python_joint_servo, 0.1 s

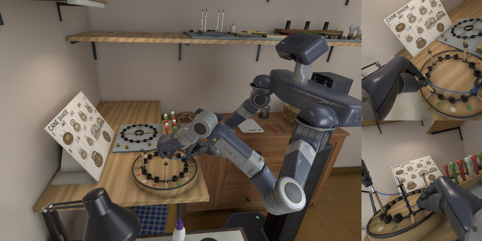R joints 23 34 -98 103 -58 -81 140, 501 33 61, 82 48 -31, 57 -67 48, 0, tips 11 42 125, 18 49 125, 6 45 64, -11 43 56, -22 41 51. L joints 42 79 -56 82 74 -77 17, 598 168 161, 0 -25 -97, -94 32 -9, 0, tips 14 -41 125, 17 -51 126, 6 -45 63, -10 -43 56, -22 -42 50. Torso joints 558. Base. Camera 634 833 639, -10 -89 -44, -99 10 3
right.servo_j([0.405, 0.586, -1.710, 1.795, -1.014, -1.419, 2.436])
right.gripper.move(0.000)
right.move_thumb(0.011, 0.042, 0.125)
right.move_index(0.018, 0.049, 0.125)
right.move_middle(0.006, 0.045, 0.064)
right.move_ring(-0.011, 0.043, 0.056)
right.move_little(-0.022, 0.041, 0.051)
left.servo_j([0.733, 1.374, -0.978, 1.431, 1.293, -1.346, 0.297])
left.gripper.move(0.000)
left.move_thumb(0.014, -0.041, 0.125)
left.move_index(0.017, -0.051, 0.126)
left.move_middle(0.006, -0.045, 0.063)
left.move_ring(-0.010, -0.043, 0.056)
left.move_little(-0.022, -0.042, 0.050)
torso.move(0.558)
base.move(0.000, 0.000, 0.000)

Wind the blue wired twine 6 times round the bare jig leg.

right.move_thumb(0.016, 0.057, 0.121)
right.move_index(0.018, 0.039, 0.121)
right.move_little(-0.021, 0.041, 0.051)
left.servo_j([0.574, 1.419, -1.009, 1.283, 1.241, -1.319, 0.319])
left.move_thumb(0.017, -0.062, 0.117)
left.move_index(0.020, -0.031, 0.117)
left.move_ring(-0.011, -0.043, 0.056)
left.move_little(-0.021, -0.042, 0.050)
